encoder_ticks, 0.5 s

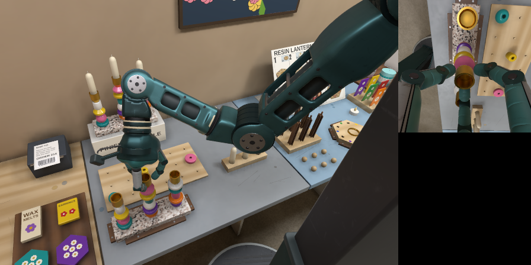R joints -75 22 91 43 -113 98, 120 410 198, 1 0 -100, 99 -10 1, 33, tips 0 -25 153, 21 12 153, -22 13 153. Torso joints 827. Base. Camera -283 315 730, 73 -7 -68, -7 -100 3
1196,2303,3079,2538,760,3167,33,0,-25,153,21,12,153,-22,13,153,827,0,0,2048

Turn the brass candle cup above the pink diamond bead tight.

1193,2249,3164,2487,903,3387,11,0,-15,150,9,5,149,-10,5,149,827,0,0,2048
